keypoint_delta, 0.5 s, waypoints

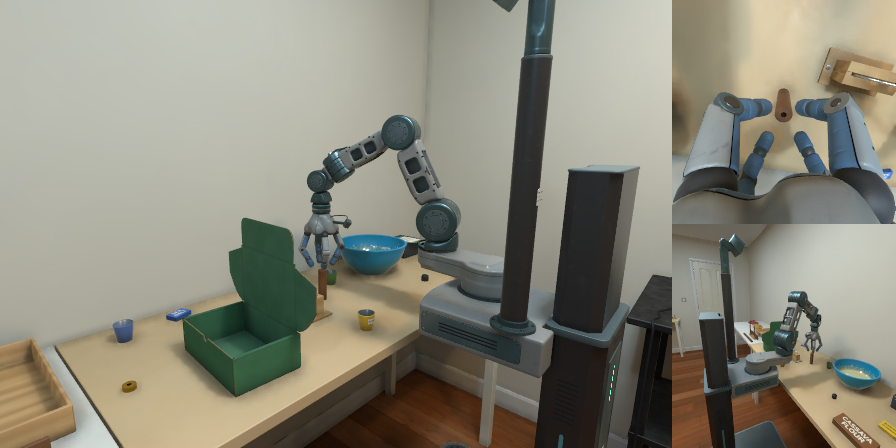R -47 374 1246, 0 100 0, -97 0 -24, 49, tips 0 -34 158, 34 0 157, 0 34 158, -34 0 158. Base. Camera 504, 0 20 98, 100 0 0

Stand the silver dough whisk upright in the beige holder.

R486474470489500496512500506t500506499i494500499m500494499r506500498 B500500500
